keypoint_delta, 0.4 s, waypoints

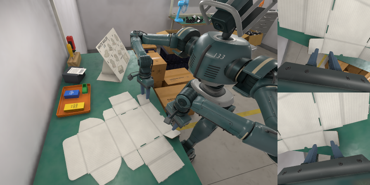R 57 551 606, 7 99 -13, -49 14 86, 44. L 178 550 396, -6 99 13, -50 -15 85, 34. Base. Camera 632, 2 66 75, 100 -3 0

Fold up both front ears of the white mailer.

R495499512505498496495500508 L509498489493499515511503484 B500500500
